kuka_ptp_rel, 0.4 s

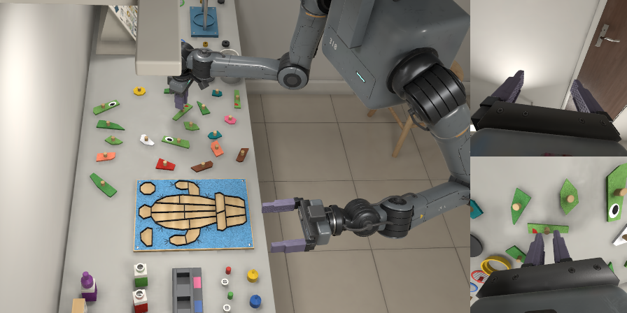R joints -1 -1 34 90 15 -89 -4, 347 -475 48, 0 0 -100, 71 70 0, 21. L joints -36 14 22 137 -25 -7 29, 427 296 399, 97 -26 -3, 26 97 0, 94. Torso joints 572. Base. Camera 875 893 1470, -32 -57 -75, -91 40 8

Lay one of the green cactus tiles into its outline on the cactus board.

R: PTP_REL {A1 -0.66, A2 -0.75, A3 0.66, A4 0.03, A5 0.00, A6 0.92, A7 -0.15}
L: PTP_REL {A1 -0.19, A2 0.00, A3 0.12, A4 0.06, A5 -0.03, A6 0.09, A7 0.04}
